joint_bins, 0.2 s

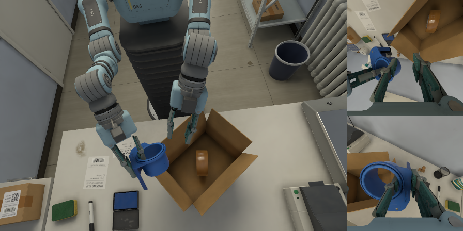R joints 74 -13 49 1 -79 162, 686 -54 354, 66 22 -72, 44 -89 14, 25. L joints 68 -11 70 10 -105 8, 609 67 353, 49 -31 -82, 17 95 -26, 38. Torso joints 377. Camera 782 98 844, -42 -8 -90, 8 99 -12

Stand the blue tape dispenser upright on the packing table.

128 128 128 128 128 128 0 131 128 126 134 127 175 82 128
